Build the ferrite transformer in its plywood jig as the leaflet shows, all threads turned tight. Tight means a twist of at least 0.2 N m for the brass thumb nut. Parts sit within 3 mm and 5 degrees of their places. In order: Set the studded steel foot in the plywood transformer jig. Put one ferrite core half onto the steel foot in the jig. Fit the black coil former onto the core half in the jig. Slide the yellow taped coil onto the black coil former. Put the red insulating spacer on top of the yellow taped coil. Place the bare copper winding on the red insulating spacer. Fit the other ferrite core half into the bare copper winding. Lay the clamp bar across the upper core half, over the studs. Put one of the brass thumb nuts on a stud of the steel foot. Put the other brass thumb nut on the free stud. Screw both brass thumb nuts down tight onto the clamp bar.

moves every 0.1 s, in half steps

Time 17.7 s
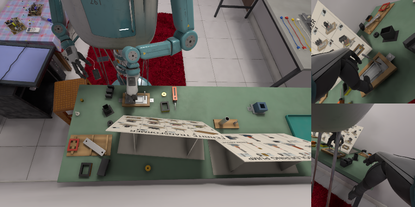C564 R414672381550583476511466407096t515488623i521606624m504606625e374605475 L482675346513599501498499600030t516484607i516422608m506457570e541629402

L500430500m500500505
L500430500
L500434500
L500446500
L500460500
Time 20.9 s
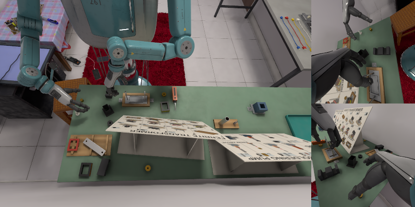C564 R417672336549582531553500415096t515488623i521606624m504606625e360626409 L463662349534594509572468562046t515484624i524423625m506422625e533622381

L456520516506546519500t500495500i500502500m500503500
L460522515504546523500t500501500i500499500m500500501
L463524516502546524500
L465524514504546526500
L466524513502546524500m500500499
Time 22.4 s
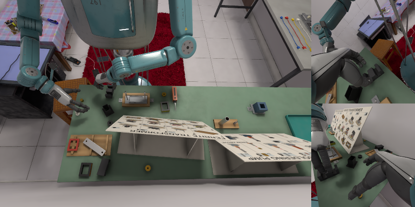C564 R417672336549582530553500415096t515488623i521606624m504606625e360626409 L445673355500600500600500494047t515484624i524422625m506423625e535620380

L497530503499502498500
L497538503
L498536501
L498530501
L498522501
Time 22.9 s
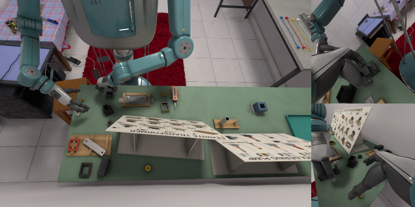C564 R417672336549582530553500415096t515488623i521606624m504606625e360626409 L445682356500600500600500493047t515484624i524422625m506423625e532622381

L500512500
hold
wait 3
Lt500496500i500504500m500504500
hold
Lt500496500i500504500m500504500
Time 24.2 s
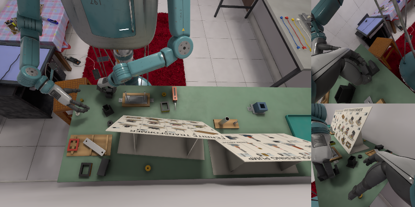C564 R417672336549582530553500415096t515488623i521606624m504606625e360626409 L445683356500600499600500493031t516477624i524431625m506431625e532622382

Lt499496500i500504500m500501500
Lt500497500i500501500m500501500
Lt501487497i499505499m500506498
Lt502478493i499510497m500511496
L500496500t502475492i499511496m499512495
L500484500t502475492i499513496m499513495
L500464500
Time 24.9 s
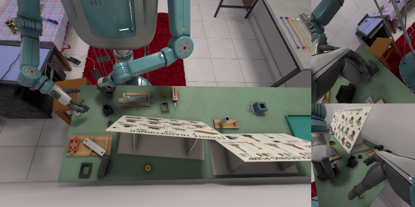C564 R417672336549582530553500415096t515488623i521606624m504606625e360626409 L445681356500600499600500493027t516474624i524433625m506433625e532622382

L502442499500498500500
L510428494496488501500
L525424486487472500500
L540430482480460501500
L546438479477454501500
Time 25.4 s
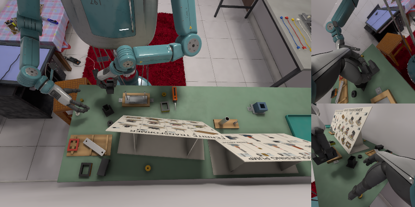C564 R417672336549582530553500415096t515488623i521606624m504606625e360626409 L451663352501599489599501515027t516474624i524433625m506433625e541620383

L546446477477450501500
L544450478480448501500
L544456478483448501500
L544460481486446502500
L544468484491446502500
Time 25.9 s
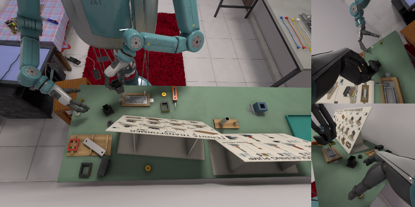C564 R417672336549582530553500415096t515488623i521606624m504606625e360626409 L463651346508597476581508558027t516474624i524433625m506433625e546624394

L539474488497444505500
L538480489501444507500
L536484493505446509500
L536488496509448511500
L536490499512448511500
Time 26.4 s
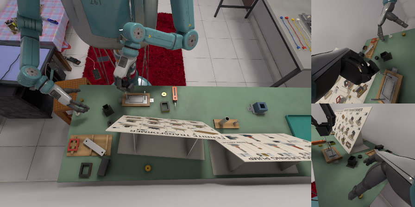C564 R417672336549582530553500415096t515488623i521606624m504606625e360626409 L474646344510598485542510590026t516474624i524433625m506433625e541629402

L534492500513448512500
L534496500515448514500
L533508501515452514500e483510520
L530530501512458511500e492508525
L523550502509470508500e500508531
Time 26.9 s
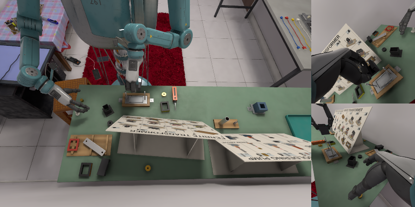C564 R417672336549582530553500415096t515488623i521606624m504606625e360626409 L482650345501600499500501600026t516474624i524433625m506433625e536632408

L511560501504484505500e506504532
R500500500 L503562500e511502528
L498562501e509500523
L498562501e508500519
L500562500
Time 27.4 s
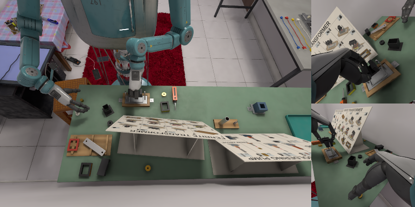C564 R417672335549582530553500415096t515488623i521606624m504606625e360626409 L483667345500600500496500600027t516474624i524433625m506433625e538632414

L500558500
L501548502
L500532500
L500514500
hold
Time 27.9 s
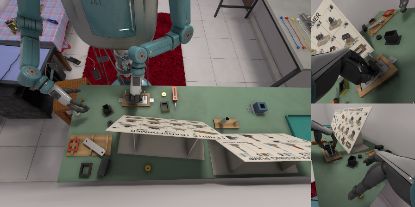C564 R417672335549582530553500415096t515488623i521606624m504606625e360626409 L483676345500600500496500600026t516474624i524433625m506433625e538633417

hold
L500502500
L500508500502500499500
L500508500
L500506500
L500506500
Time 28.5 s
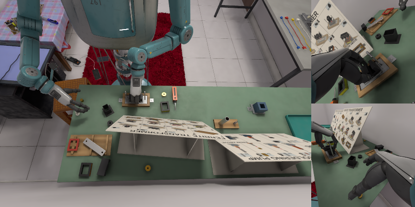C564 R417672335549582530553500415096t515488623i521606624m504606625e360626409 L483678345501600501496499600027t516474624i524433625m506433625e538633417

L500506500
L500506500
L498506501
hold
L500500500
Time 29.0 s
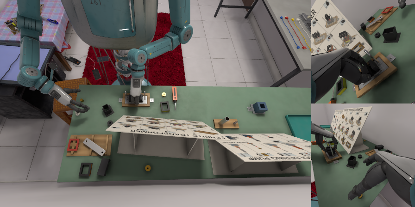C564 R417672335549582530553500415096t515488623i521606624m504606625e360626409 L483680345501600501496499600027t516474624i524433625m506433625e538633417

hold
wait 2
R517496496498498501500t500502501i500498501m500497500 Lt502481495i498509498m500509497
R541492489495496504500t500508501i500492501m500492500 Lt501493498i499503499m500503499
R567490477495494510500t500511501i500489501m500488500 Lt500501500i500499500m500499500
R585490467495494512500t500512500i500487500m500488500 L500496500t500501500m500499500
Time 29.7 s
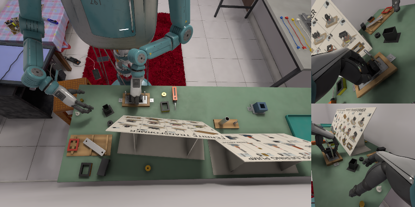C564 R425671333545584530555500417088t515495624i521597626m504599625e363627405 L483680345501600501496499600029t516476624i524432625m506432625e538633417

R593492468493496511500t500512500i500489500m500488500 L500482500t500502500i501498500m500498500
R591494477494498508500t500512500i500489500m500488500 L500464500t500502500i500498500m500498500
R572494486494498505500t500503500i500499500m500497500 L500446500t500505500i500494500m500495500
R549496493t500512500i500493500m500497500 L500434500t500508500i500492500m500492500e503498482
R523498496t500502500i500498500m500498500 L500430500t499506500i500493500m500493500
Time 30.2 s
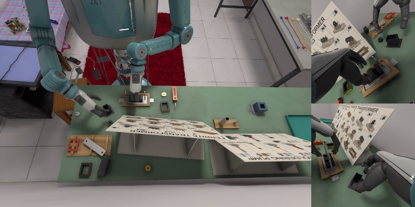C564 R445669327539588527558500418062t515509624i521585626m504586625e376630396 L483669345500600500496500600040t516481624i524426625m506426625e538633415

Rt500504500i500496500m500495500 L502430499501502502500
R500500500t500503500i500497500m500498500 L505436496503510510500m500498500
Rt501518498i500488499m500495499 L508444491504518520500
Rt499500500i500499500m500498500 L514462485508526530500
Rt500496500 L515476484510530536500
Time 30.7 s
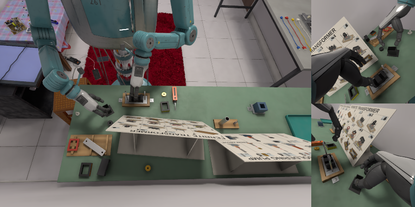C564 R446669327539588527557500418040t516522624i521575625m504580625e376630396 L484654344487599505509497600048t515485624i524422625m506422625e544630411

L517482483510532539500
Rt500496500 L516482481510532539500
L517482480508532540500
L516484481508530540500
L514488483507524533500
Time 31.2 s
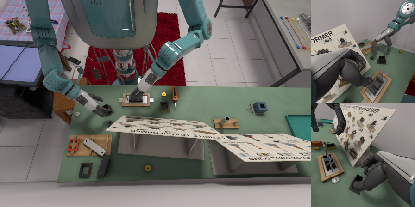C564 R446669327539588527557500418052t515514624i521580626m504580625e376630396 L487649340458588520538497592048t515485624i524422625m506422625e559622409

L510490487506518526500
L505494493503510516500
L502498499
hold
hold
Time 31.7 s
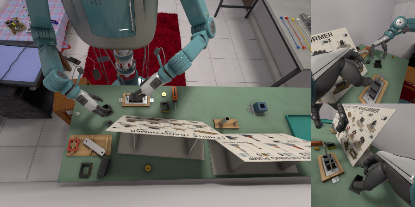C564 R446669327539588527557500418052t515514624i521580626m504580625e376630396 L488647338449582526546500589048t515485624i524422625m506422625e561620407

R497516503
R497534505
R498542507
R500542503
R500534500
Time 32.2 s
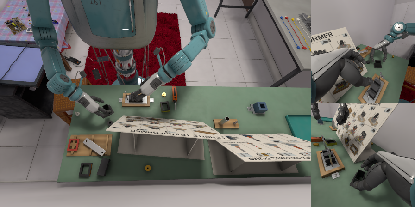C564 R445677328539588527558500418052t515514624i521580626m504580625e377631397 L488647338449582526546500589048t515485624i524422625m506422625e561620407

R500524500
R500512500
hold
hold
R500500500t500503500i500497500m500497500
Rt500505500i500495500m500495500
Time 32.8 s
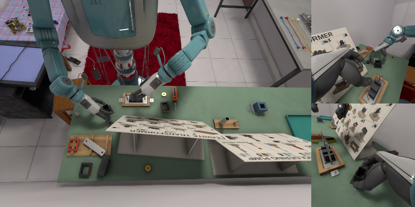C564 R445680328539588527557500418049t515515624i521579626m504579625e378631397 L488647338449582527546500589048t515485624i524422625m506422625e561620407

Rt500505500i500495500m500495500
Rt500504500i500495500m500495500
Rt500504500i500494500m500495500
Rt500504500i500494500m500495500
Rt500504500i500494500m500495500
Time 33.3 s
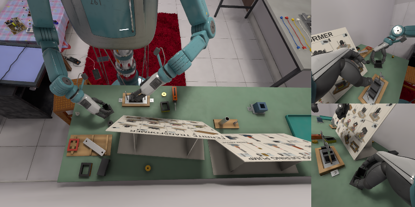C564 R445680328539588527557500418036t515520624i521571626m504571625e378631397 L488647338449582527546500589048t515485624i524422625m506422625e561620407

Rt500499500i500499500m500495500
Rt500504499i500497499m500499499
Rt501513498i500492498m500498499
Rt501521495i500488497m500496498
Rt502522495i499487497m500494498
R500498500i499485496m500492498 L503500503500498500500
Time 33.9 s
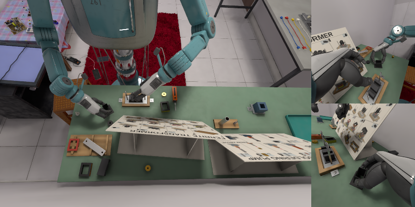C564 R445680328539588527557500418032t515522624i521569625m504570625e378631397 L488647338449582527546500589048t515485624i524422625m506422625e561620407

R500490500 L511504517498488501500
R500476500 L524508535494474502500
R500456500m500493498 L536516551494462502500
R505436496503500500500 L542522559494452502500
R517420486510504497500 L542532556498448504500
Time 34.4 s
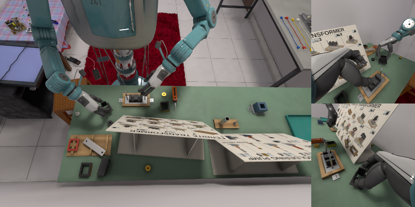C564 R446672328539588528557500418032t515522624i521569625m504569625e376630396 L495650347443582509521504598048t515485624i524422625m506422625e565619428

R529410475519508494500 L537540550500446506500
R546402474526512494500 L529552552503446503500
R558398485527516495500 L519560560504446499500
R565406521518526506500e537492469 L510566567506448498500
R569418559508532519500e521494482 L505566567506452498500
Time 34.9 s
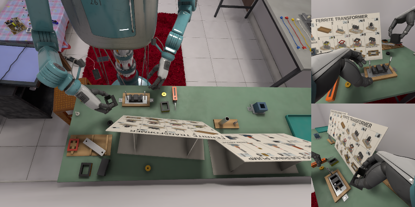C564 R458647326545581538546515412032t515522624i521569625m504569625e384627384 L502663361443581483474502596048t515485624i524422625m506422625e543619463

R568434586499538527500e520494483 L500556555506462498500
R569452593492540528500e526490472 L497538537505474496500e426484542
R573488577483540514500e535500491 L499520517502486499500
R572526554474536501500e539518527 L500508506
R557556527477524491500e522528550
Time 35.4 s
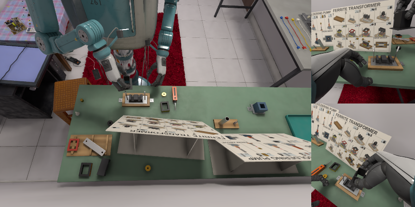C564 R477640345541590513510510401032t515522624i521569625m504569625e392628383 L502672369449582473454500589048t515485624i524422625m506422625e526615474

R536574506481514487500e499524551
R516578497489506491500e487514540
R505572496496502495500e485508529
R500566497e488506520
R499564498e492506518
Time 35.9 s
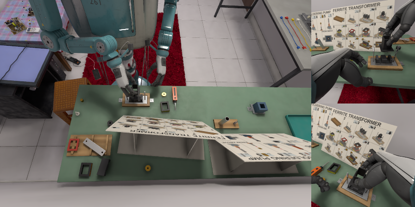C564 R482658345547588503504501400032t515522624i521569625m504569625e390631393 L502672369449582474454500589048t515485624i524422625m506422625e526615474

R497556500e493504514
R497544500e496504511
R500526500e500502506
Rt501521495e500500503
hold
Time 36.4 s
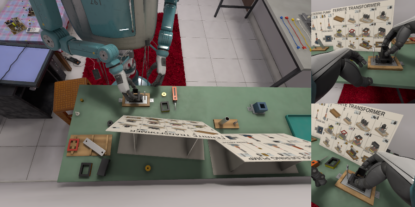C564 R482667345547588503504501400032t515522624i521569625m504569625e390632395 L502672369449582474454500589048t515485624i524422625m506422625e526615474

hold
R499504498
R500508497
R500510500
R500508500
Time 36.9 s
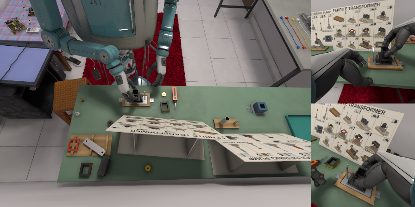C564 R482669345547588503504501400032t515522624i521569625m504569625e390632395 L502672369449582474454500589048t515485624i524422625m506422625e526615474

R500508500
R500508500
hold
R500502500
hold
hold
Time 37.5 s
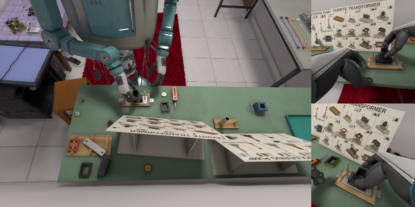C564 R482670345547588503504501400032t515522624i521569625m504569625e390632396 L502672369449582474454500589048t515485624i524422625m506422625e526615474

R500508500
R500516500
R500518500
R500514500
R500512500
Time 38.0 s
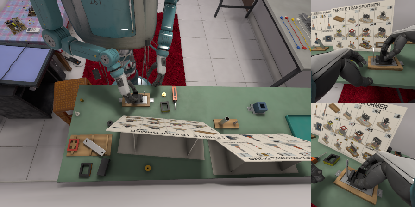C564 R482674345547588503504501400032t515522624i521569625m504569625e390633396 L502672369449582474454500589048t515485624i524422625m506422625e526615474

R500510500
hold
hold
Rt501516496i500489497m501495498 L514498485503506495500t500503500i500497500m500497500e537510482
R500500500t500506499i500496499m500498499 L534496469507514489500t500508500i500492500m500492500e573518459
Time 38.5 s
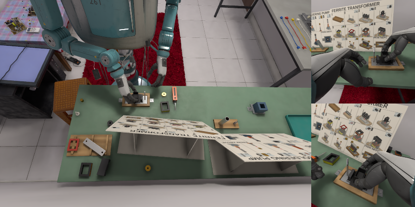C564 R482675345547588502504501400032t515522624i521569625m504570625e390633397 L504672367450584476457500590051t515486624i524420625m506420625e528616472

Rt500499500i500501500m500501500 L557494449508524482500t500511500i500489500m500489500e605524429
R500496500t500499500i500501500 L570494435513530476500t500508500m500492500e618522402
R500482500t500499500i500502500m500502500 L574498421518530466500
R500464500t500498500i500502500m500502500e495494488 L568502413517526459500
R500446500t500495500i500507500m500506500 L544510413512520453500
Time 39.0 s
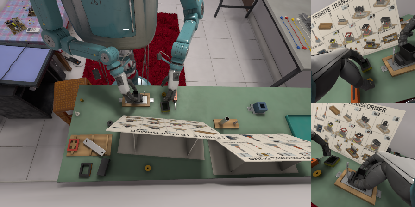C564 R482670345547588502504501400038t515519624i521572626m504572625e390633396 L522672349473596498479496598070t515495624i524411625m506411625e554622446

R499432498t500491500i500510500m500509500 L516516418507514452500
R498426501500498500500t500494500m500508500 L498516433502508459500
R494426505499496498500 L494512453498506470500
R470438520500488494500e457492489 L495506475499502483500
R442458537501478489500e411484500
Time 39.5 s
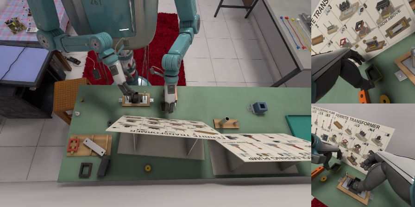C564 R478652348549587505510500401054t515512624i521581626m504581625e386631392 L523676336500600501484500599070t515496624i524411625m506411625e549629427

R419494550501468486500e371472515
R412526557503462485500
R413552556504460489500
R421566549503462492500
R432572540503468497500
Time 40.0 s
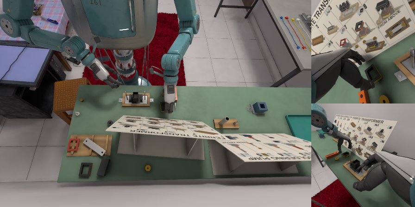C564 R457662362553582524542499409054t515512624i521581626m504581625e354620398 L523675336500600500484500599070t515496624i524411625m506411625e548629427

R442568531503474500500
R459554522501480502500
R472538513500486500500
R485520507
hold
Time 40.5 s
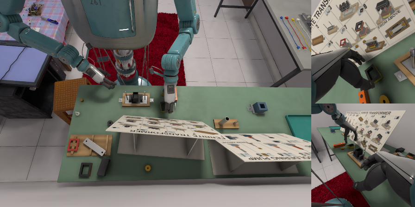C564 R448672367549582530553500415054t515512624i521581626m504581625e346613397 L523675336500600500484500599070t515496624i524411625m506411625e548629427

hold
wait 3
R503500500
hold
hold
hold
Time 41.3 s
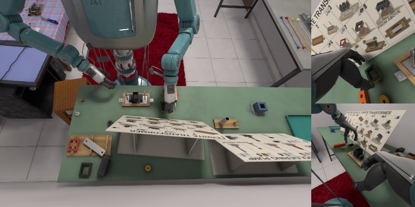C564 R449672367549582531553500415054t515512624i521581626m504581625e346613397 L523675336500600500484500599070t515496624i524411625m506411625e548629427

L499516498500502500500
L497532500
L498538501
L498536501
L500530500
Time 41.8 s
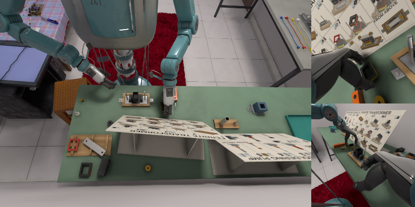C564 R449672367549582531553500415054t515512624i521581626m504581625e346613397 L522683336500600500485500599070t515496624i524411625m506411625e547630428

L500522500
L500512500
hold
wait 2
Lt500494500i500506500m500505500
hold
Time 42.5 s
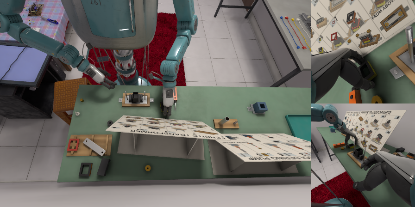C564 R449672367549582531553500415054t515512624i521581626m504581625e346613397 L522685336500600500485500599068t515495624i524412625m506412625e546630428

Li500506500m500505500
Lt500495500i500506500m500505500
Lt500496500i500506500m500505500
Lt500496500i500505500m500505500
Lt500501500i499500500m500505500
